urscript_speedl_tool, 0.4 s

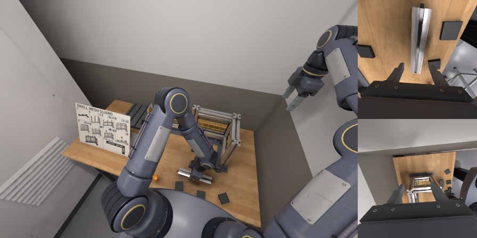R 447 348 401, 0 100 0, -30 0 -95, 70. L 72 750 257, -27 96 8, -30 0 -95, 70. Base. Camera 839, 0 75 66, 100 0 0

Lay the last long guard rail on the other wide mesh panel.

speedl(in_tool([-0.001, 0.001, -0.001, 0.00, 0.00, 0.00]), a=5) # right
rq_move(93) # right
speedl(in_tool([0.016, -0.005, 0.044, 0.00, 0.00, 0.00]), a=5) # left
rq_move(93) # left
set_base([0.000, 0.000, 0.000])
